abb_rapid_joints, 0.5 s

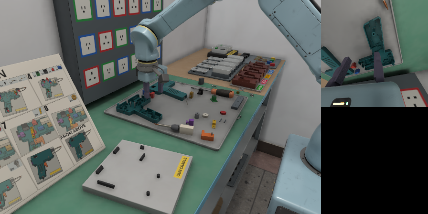R joints -6 40 6 87 -21 62 5, 624 91 88, -1 0 -100, 16 99 0, 58. Torso joints 411. Base. Camera 200 674 414, 48 -75 -46, -84 -55 1
MoveAbsJ [-5.7,40.5,5.5,87.0,-21.4,62.3,5.2], vmax, fine, tool0;
g_MoveTo 58.0;
Set_torso [410.7];
Set_base [0.0,0.0,0.0];

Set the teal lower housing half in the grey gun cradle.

MoveAbsJ [-7.8,45.5,5.3,81.3,-21.6,62.8,6.7], vmax, fine, tool0;
